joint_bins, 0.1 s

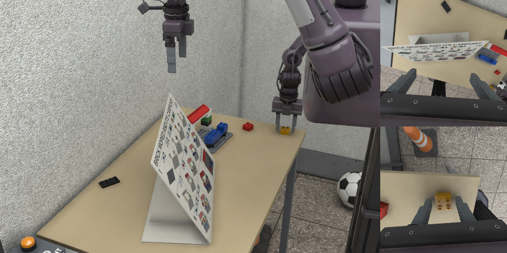R joints 56 102 -116 116 -31 -15 7, 173 -454 23, 0 0 -100, -100 7 0, 49. L joints 152 -4 -138 90 -35 62 -172, 484 -12 445, 0 0 -100, 0 -100 0, 110. Torso joints 877. Base. Camera 183 1153 902, 20 -85 -48, -98 -22 -1

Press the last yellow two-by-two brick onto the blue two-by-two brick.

128 127 128 128 129 128 128 113 128 128 128 128 128 128 128 255 128 128 128 128
